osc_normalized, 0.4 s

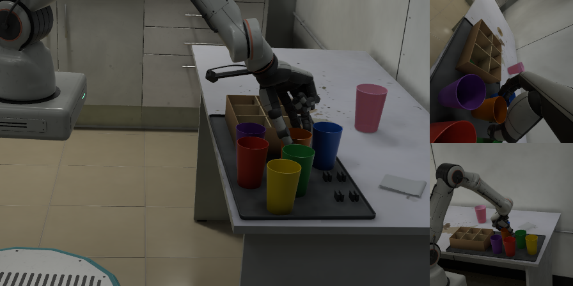R 711 -73 110, 41 -19 -89, 41 91 0, 83, tips 21 14 177, 34 119 178, 9 119 178, -14 57 94, -30 55 85. Camera 452 -1637 739, 4 92 -39, 100 -2 6

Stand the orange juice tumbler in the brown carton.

[0.000, 0.001, -0.009, 0.000, 0.000, 0.000, -0.08, 0.000, 0.051, 0.000, 0.000, -0.030, 0.000, 0.000, -0.039, 0.000, 0.000, 0.000, 0.000, 0.000, 0.000, 0.000]
